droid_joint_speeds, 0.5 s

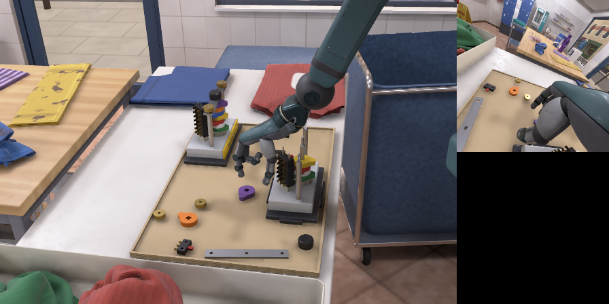R joints 46 29 126 -13 21, 429 -342 130, 19 11 -98, 47 -88 -1, 30, tips 15 15 124, 15 78 125, 6 44 74. Torso joints 695. Base. Camera 932 547 805, -38 -77 -52, -88 48 -5

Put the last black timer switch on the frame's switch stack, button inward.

[-0.39, 0.58, -0.94, 0.79, -1.11, 0.68, 0.000, 0.000, 0.000, 0.000, 0.000, 0.000, 0.000, 0.000, 0.000, 0.000, 0.000, 0.000, 0.000]
